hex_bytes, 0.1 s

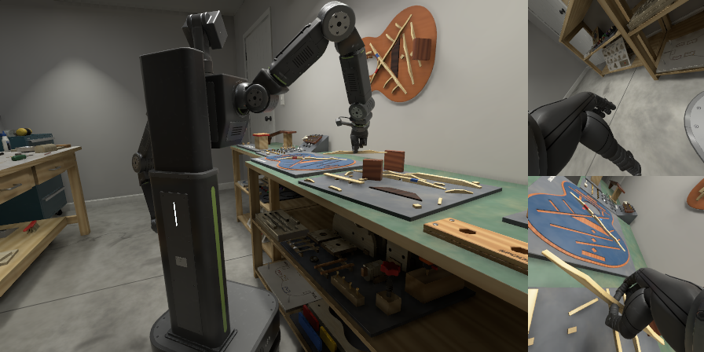R 354 158 1042, 1 100 -1, 24 1 97, 0, tips 15 30 90, 16 47 91, 6 37 54, -8 36 48, -18 35 44. L -436 599 1184, -2 100 7, -22 7 -97, 81, tips 13 10 103, 18 -89 104, 3 -90 105, -11 -90 102, -24 -88 86. Base. Camera 1035, -1 22 98, 100 5 0

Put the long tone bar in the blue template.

8A293580F7FC7FF6D5FFF800800800800800800800800800800800800800800800800800800800800800000800800800800800800800800800800800800800800800800800800
